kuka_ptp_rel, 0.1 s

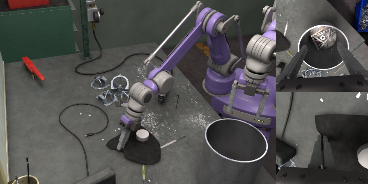R joints 22 26 113 4 55 -90, 545 -424 20, 39 -17 -91, -84 35 -42, 3. L joints -24 15 67 -4 80 24, 445 -16 279, 0 0 -100, 0 100 0, 80. Torso joints 179. Camera 1329 -15 940, -74 -32 -59, -42 91 3

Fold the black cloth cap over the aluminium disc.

R: PTP_REL {A1 0.11, A2 -2.15, A3 -0.21, A4 0.20, A5 -0.82, A6 -0.41}
R: GRIP(0.0)
L: PTP_REL {A1 0.00, A2 -0.21, A3 0.03, A4 0.00, A5 -0.05, A6 -0.01}
